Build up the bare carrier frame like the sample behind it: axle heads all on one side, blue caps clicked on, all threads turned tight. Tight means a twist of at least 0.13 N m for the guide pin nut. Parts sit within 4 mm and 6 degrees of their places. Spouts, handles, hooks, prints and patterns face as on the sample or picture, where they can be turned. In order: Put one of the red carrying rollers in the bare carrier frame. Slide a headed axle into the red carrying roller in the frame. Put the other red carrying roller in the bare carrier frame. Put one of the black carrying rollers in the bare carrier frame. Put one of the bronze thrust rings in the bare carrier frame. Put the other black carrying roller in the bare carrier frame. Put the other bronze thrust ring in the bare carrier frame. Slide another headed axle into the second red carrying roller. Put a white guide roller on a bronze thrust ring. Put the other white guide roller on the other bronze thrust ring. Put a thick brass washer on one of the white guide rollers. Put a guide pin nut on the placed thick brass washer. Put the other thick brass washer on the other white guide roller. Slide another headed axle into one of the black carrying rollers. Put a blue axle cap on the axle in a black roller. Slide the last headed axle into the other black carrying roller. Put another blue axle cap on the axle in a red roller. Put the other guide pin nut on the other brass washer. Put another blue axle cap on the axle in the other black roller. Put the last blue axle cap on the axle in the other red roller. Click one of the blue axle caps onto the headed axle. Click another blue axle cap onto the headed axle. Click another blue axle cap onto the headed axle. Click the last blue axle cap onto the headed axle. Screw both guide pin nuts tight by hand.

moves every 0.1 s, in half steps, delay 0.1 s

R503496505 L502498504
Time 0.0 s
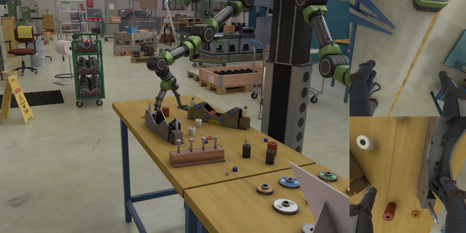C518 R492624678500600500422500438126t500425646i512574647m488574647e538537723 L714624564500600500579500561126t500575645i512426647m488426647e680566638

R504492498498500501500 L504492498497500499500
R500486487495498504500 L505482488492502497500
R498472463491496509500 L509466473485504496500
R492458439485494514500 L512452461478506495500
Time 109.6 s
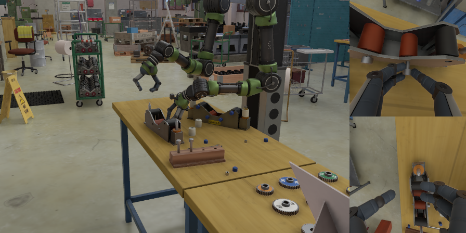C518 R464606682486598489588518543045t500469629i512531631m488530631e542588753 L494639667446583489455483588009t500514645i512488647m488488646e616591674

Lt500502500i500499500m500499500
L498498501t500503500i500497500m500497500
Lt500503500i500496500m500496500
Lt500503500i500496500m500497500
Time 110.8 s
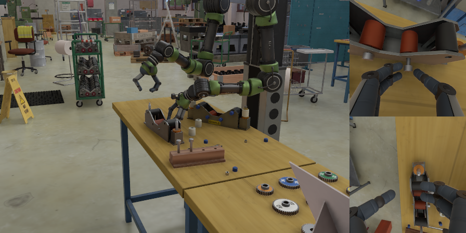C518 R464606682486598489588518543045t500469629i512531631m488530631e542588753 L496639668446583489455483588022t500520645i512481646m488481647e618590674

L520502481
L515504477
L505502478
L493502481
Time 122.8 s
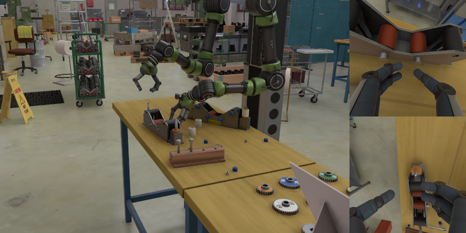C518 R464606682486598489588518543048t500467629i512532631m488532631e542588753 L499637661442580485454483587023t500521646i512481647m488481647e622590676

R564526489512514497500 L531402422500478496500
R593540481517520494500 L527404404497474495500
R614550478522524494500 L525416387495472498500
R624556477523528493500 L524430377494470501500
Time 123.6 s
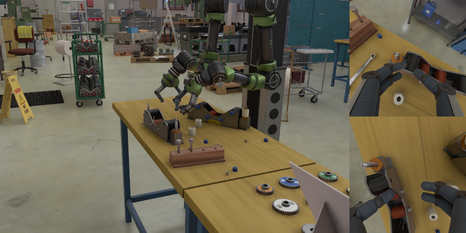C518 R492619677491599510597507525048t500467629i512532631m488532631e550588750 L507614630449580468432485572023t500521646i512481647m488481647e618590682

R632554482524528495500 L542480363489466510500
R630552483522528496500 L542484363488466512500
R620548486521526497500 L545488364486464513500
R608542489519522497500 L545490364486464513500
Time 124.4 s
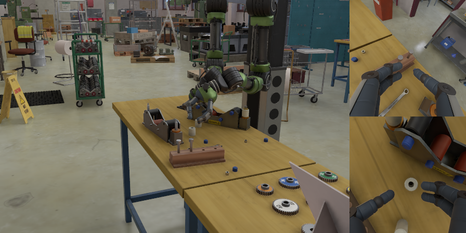C518 R529634672500594533600501498048t500467629i512532631m488532631e557585739 L521609584457568441412482543023t500521646i512481647m488481647e607591680

L531494418489476510500
L524496444493484508500
L513496471495490504500
L507498488
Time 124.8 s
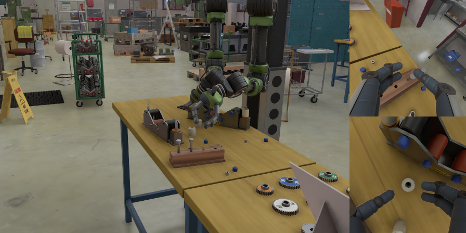C518 R531635672501594534600500497048t500467629i512532631m488532631e558585738 L527608567462562431408478531023t500521646i512481647m488481647e604592676

hold
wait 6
L500496504
hold
hold
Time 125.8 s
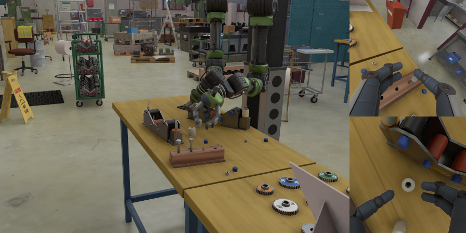C518 R531634672501594534600500497048t500467629i512532631m488532631e557585738 L527608566463561430407478529023t500521646i512481647m488481647e604592675

L500498504
hold
L502498504
hold
R502508504
R501522506
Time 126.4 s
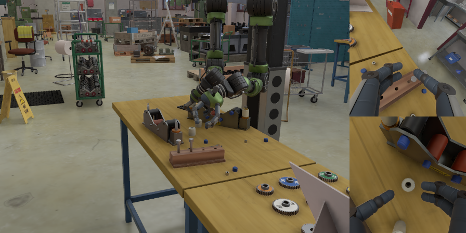C518 R531635672501594534600500497048t500467629i512532631m488532631e557585738 L527608566463561430407478530023t500521646i512481647m488481647e604592675

R501538511
R500552513
R501554515
R502548513500502500500
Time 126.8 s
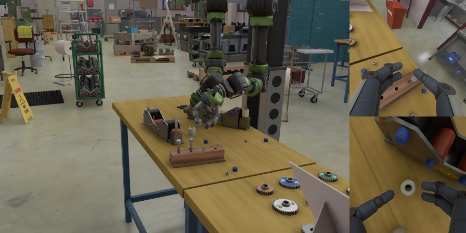C518 R530640673501594534600500497048t500467629i512532631m488532631e558585739 L527608566463561430407478529023t500521646i512481647m488481647e604592675

R503532510
hold
R502506504
hold
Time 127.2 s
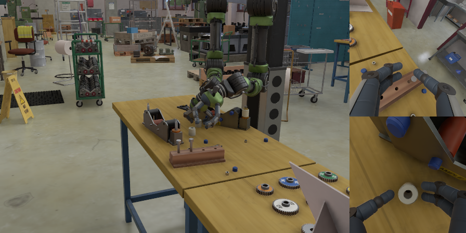C518 R531646674501594534600500496048t500467629i512532631m488532631e558586740 L527608566463561430407478529023t500521646i512481647m488481647e604592675

hold
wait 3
Rt500505500i500495500m500495500 Lt500508500i500492500m500492500
Lt500513500i500487500m500487500
R501498502t500505500i500495500m500495500 Lm500488500
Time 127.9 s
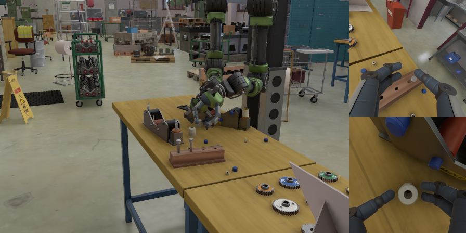C518 R531646674501594534600500496044t500469629i512530631m488530631e558586740 L527608566463561430407478529030t500524646i512478647m488478647e604592675

Rt500505500i500495500m500495500
Rt500505500i500495500m500495500
Rt500505500i500495500m500495500
Rt500505500i500495500m500495500
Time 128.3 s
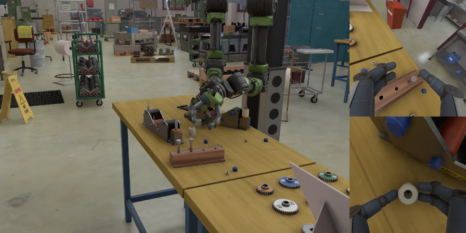C518 R531646674501594534600500496032t500475629i512524631m488524631e558586740 L527608566463561430407478529049t500533646i512468647m488468647e604592675

Rt500505500i500495500m500495500
Rt500501500i500498500m500495500
Rt500503498i500498499m500498499
Rt500507495i500495497m500495497
Rt500511494i500493496m500493496
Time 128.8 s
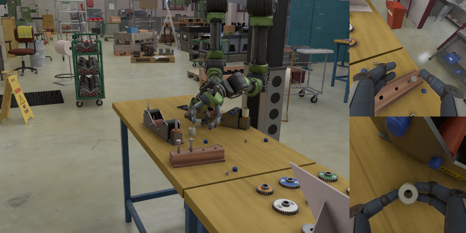C518 R531646674501594534600500496027t500477630i512521631m488521631e558586740 L527608566463561430407478529049t500534646i512468647m488468647e604592675

hold
Rt500509496i500493497m500492496
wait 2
L501500511502500499500
L500506522507500496500
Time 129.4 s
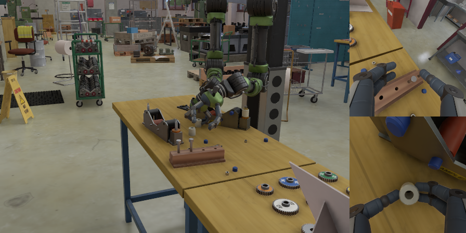C518 R531646674501594534600500496025t500479628i512521630m488521631e558586740 L527608566463561430407478529049t500534646i512468647m488468647e604592675

L499514547514502493500
L498522577523504489500
R501492502 L495530603532504484500
R501478502 L494534619538504481500
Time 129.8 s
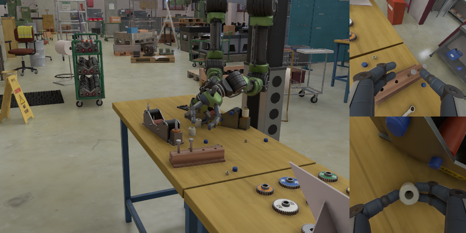C518 R531646674501594534600500496025t500479628i512521630m488521631e558586740 L527610572464567435407478529049t500534646i512468647m488468647e605592677

R488460503500496500500 L494536628541502480500
R465444506500488500500 L493536631541502480500
R438436510501482497500 L491536631541502480500
R411430515501478497500 L489534632540502478500
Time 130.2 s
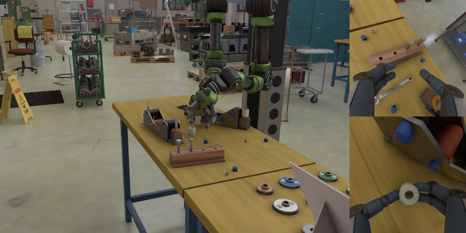C518 R529641674500594534600500499025t500479628i512521630m488521631e557586740 L526617592472583452405483526049t500534646i512468647m488468647e610591682

R393430517500476500500 L489534632540500478500
R383432520500476500500t500508497m500491495 L487532631540500478500
R379434522501476502500 L487532631538500477500
R377436522501476502500 L487530631538500477500
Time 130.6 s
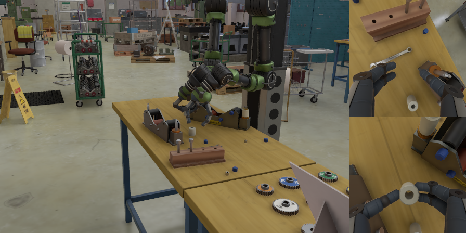C518 R513630676497594534599499511025t500479628i512521630m488521631e553586742 L524623613482594472403489523049t500534646i512468647m488468647e614591682

R376438523499474503500 L488528624536498478500
R376440523499474503500 L488524613532498480500
R375444526499474503500 L490520592525498483500
R373450527499474503500 L493512568519500489500
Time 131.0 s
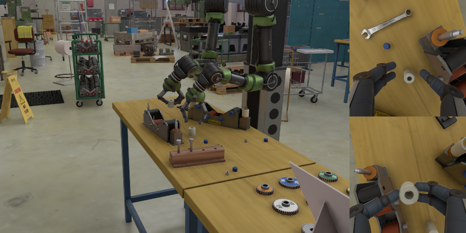C518 R492620679492594534597499525025t500479628i512521630m488521630e548586743 L522628634494599491402496521049t500534646i512468647m488468647e615591679

R378462529499472503500 L496508542
R389478528498472501500 L500502522505500497500
R415494522498476501500
R447510515498484501500
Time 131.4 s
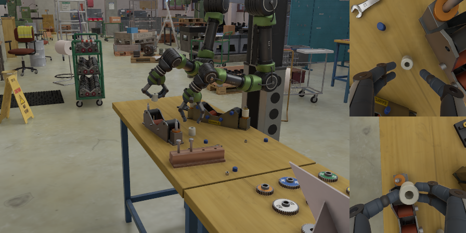C518 R472614683487594532592500540025t500479628i512521630m488521630e541584742 L521630643500600499402500520049t500534646i512468647m488468647e614591677

R475516508
L501500502
R501504502501498502500
hold
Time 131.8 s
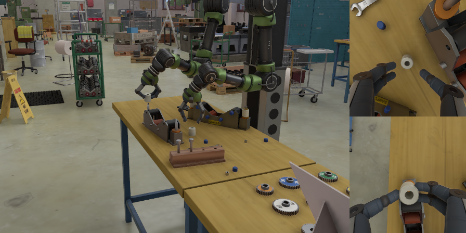C518 R465616685485594530589500546025t500479628i512521630m488521630e539584744 L521630643500600499402500520049t500534646i512468647m488468647e614591677

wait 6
L503498501
hold
hold
R501500502496500495500 L501514497
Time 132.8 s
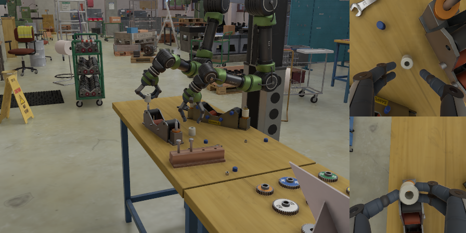C518 R465616685484594531589500547025t500479628i512521630m488521630e539584744 L521630643500600500402500520049t500534646i512468647m488468647e614591677

R501502502493500490500 L500530496502500499500
R502504504490500485500 L500548496
R504504503489500483500 L500556496
R502508504 L502552499
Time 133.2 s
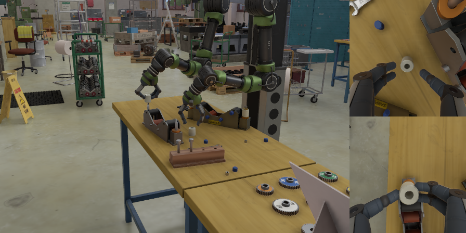C518 R465616685488595528588498547025t500479628i512521630m488521630e539584744 L521634642500600500402500520049t500534646i512468647m488468647e614591677

R502512504496500493500 L503540501
R501518502 L504524503
R504520503499500498500
R503520501t500508498i500492497
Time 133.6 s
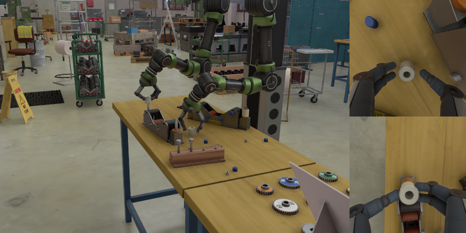C518 R465618685493597525588494547025t500479628i512521630m488521630e538584744 L521642642500600500402500520049t500534646i512468647m488468647e615591678

R501522502
R501530502
R501538502
R501542502
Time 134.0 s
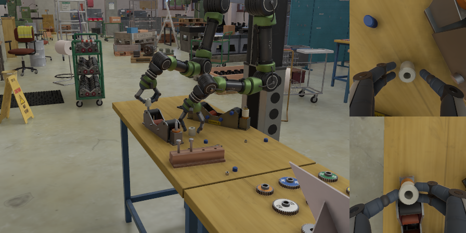C518 R465622685494597525588494547025t500478629i512520630m488521630e538584745 L521642642500600500402500520049t500534646i512468647m488468647e615591678

R501538502
R501530502
R501518502
R501510502
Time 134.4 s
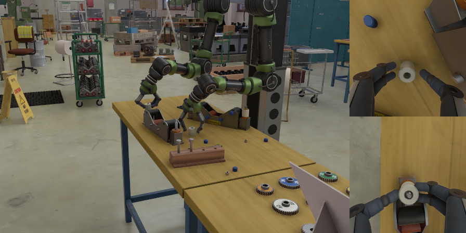C518 R465629685494597525588494547025t500478630i512520630m488521630e539585746 L521642642500600500402500520049t500534646i512468647m488468647e615591678

hold
hold
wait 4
Rt500504498i500496498m500496498 Lt500494500i500505500m500505500
Rt500501500i500499500m500499500
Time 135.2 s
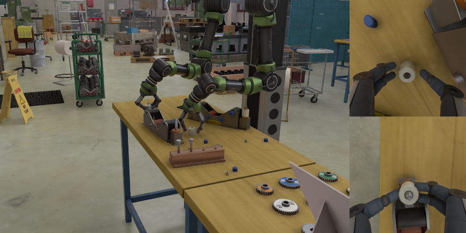C518 R465630685493597525588494547025t500478630i512520630m488521630e539585746 L521642642500600500402500520049t500534646i512468647m488468647e615591678

Rt500498500i500501500m500502500 Lt500494500i500506500m500505500
Rt500497500i500503500m500503500 Lt500494500i500506500m500505500
Rt500496500i500504500m500504500 Lt500494500i500506500m500505500
Rt500494500i500506500m500506500 Lt500494500i500506500m500505500
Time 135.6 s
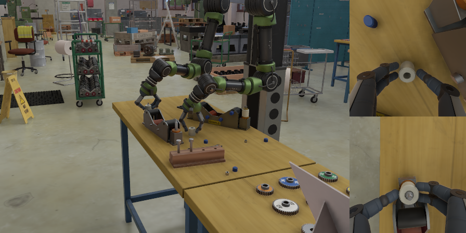C518 R465630685494597525588494547030t500476630i512523631m488523630e539585746 L521642642500600500402500520035t500526646i512475647m488474647e615591678

Rm500504500 Lt500494500i500506500m500505500
Rm500503500 Lt500494500i500506500m500505500
Lt500498499i500502499m500501499
Lt500493497i500505498m500505498
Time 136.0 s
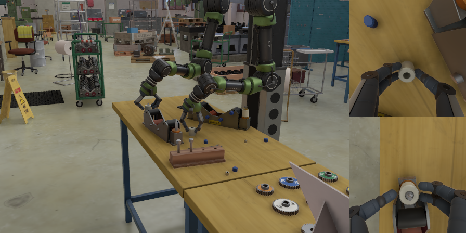C518 R465630685494597525588494547040t500471630i512528631m488528631e539585746 L521642642500600500402500520026t500521647i512479647m488478647e615591678

Lt500487495i500509497m500509497
Lt500484493i500513495m500512496
R503492501 Lt500485494
R503480501 Li500513496m500513496
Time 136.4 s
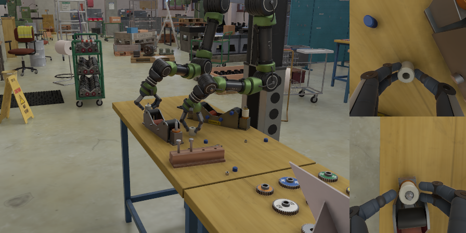C518 R465630685494597525588494547040t500471630i512528631m488528631e539585746 L521642642500600500402500520024t500519645i512479647m488478646e615591678

R503462501
R501444502
R501438502
R501446502
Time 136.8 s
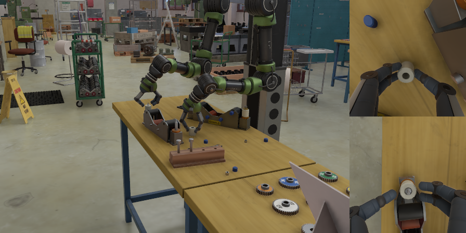C518 R465624685493597524588494547040t500471630i512528631m488528631e538585745 L521642642500600500402500520023t500519645i512479647m488478646e615591678

R501462502
hold
L501494502
L501484502
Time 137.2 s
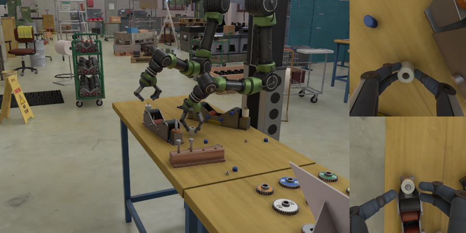C518 R465618685494597524588494547040t500471630i512528631m488528631e538584744 L521642642500600500402500520023t500519645i512479647m488478646e615591678

L501476502
L501472502
L501476502
hold
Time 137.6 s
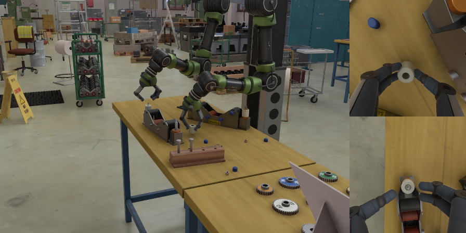C518 R465618685494597525588494547040t500471630i512528631m488528631e537584744 L521639642500600500402500520023t500519645i512479647m488478646e615591678

hold
hold
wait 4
R506492513498506501500t500505500i500495500m500495500 L497486495500498500500t500487496
R514484524496512502500 L494468487500494500500
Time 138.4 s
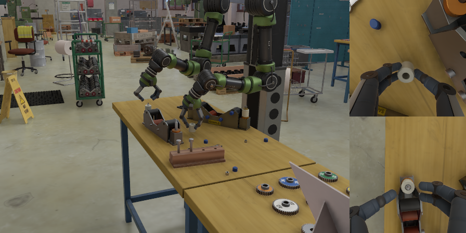C518 R465618685494597525588494547040t500471630i512528631m488528631e537584744 L521638642500600500402500520023t500519645i512479647m488478646e614591677

R530480548493522504500t500505500i500495500m500495500 L486438471498488501500
R546480567491532504500t500505500i500495500m500495500 L477412458498484501500
R565490586489540505500t500502499i500499499m500499499 L468396444498480501500
R579502597489546505500t500505498i500496499m500497499 L459390435498476501500
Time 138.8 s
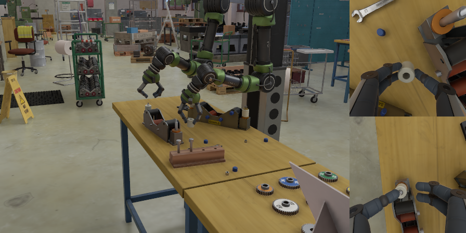C518 R470615692495598521594497535027t500477630i512522631m488522630e541586749 L518628637500600500401500514024t500520645i512480647m488479646e611591676

R588516602489548505500t500502499i500499500m500499500 L446398426498472501500
R595526603488548503500t500505498i500496499m500496499 L435412418500470500500
R597532602488546503500t500500501i500499501m500499501 L431440418500470500500
R599536601490544503500t500502500i500498500m500498500 L434468425499472498500
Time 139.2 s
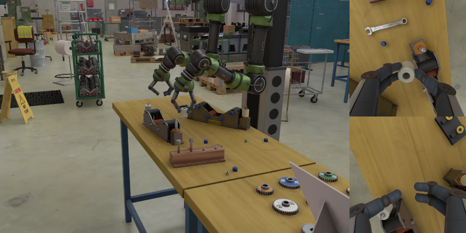C518 R484618708497599515600502509021t500481628i512519630m488519630e553591763 L509612625499600500400499498024t500520645i512480647m488479646e596592668

R598536599490544503500t500498502i500500501m500500501 L454496447499480498500
R598538599490542503500 L472512471500488500500
R599538601490542503500i500501500 L490514489
R599538601490542503500
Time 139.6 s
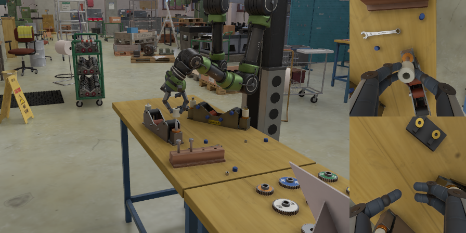C518 R500624724498600510599503485022t500480630i512519631m488519630e567592781 L501611616500600500401500487024t500520645i512480647m488479646e585590661

R599538601490542503500
R596538600490542503500
R588534593492538502500
R575530581492534502500
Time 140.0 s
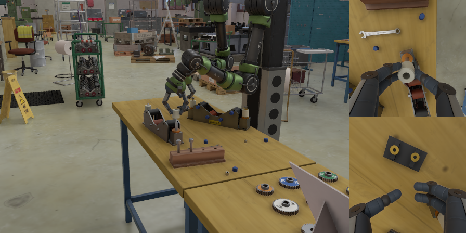C518 R516631740498600504592504462023t500479630i512519630m488519631e579587800 L501612616500600500401500487024t500520645i512480647m488479646e586590661

R557522561494526501500
R539514543496518500500
R523506524
hold
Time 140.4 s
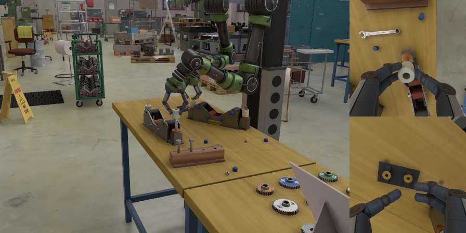C518 R525634750498600501586502449023t500479630i512520630m488519631e586580814 L501612616500600500401500487024t500520645i512480647m488479646e585590661

hold
hold
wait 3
R502516499500502500500 L502500499499500498500
R502532499 L504502498500500496500
